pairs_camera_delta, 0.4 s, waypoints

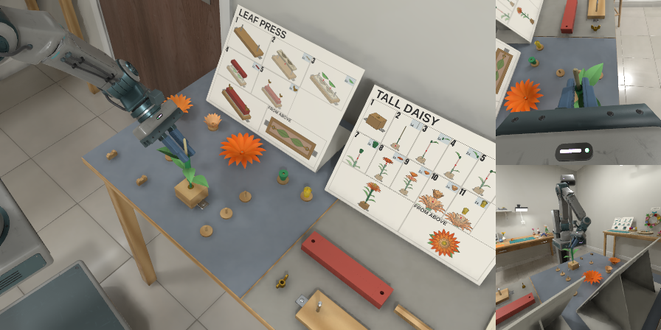R -143 -25 1081, 63 74 25, -55 65 -52, 12. Camera 1793, 0 -63 -78

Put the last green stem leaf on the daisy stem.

position x=+0 y=+0 z=+0 grip=+11
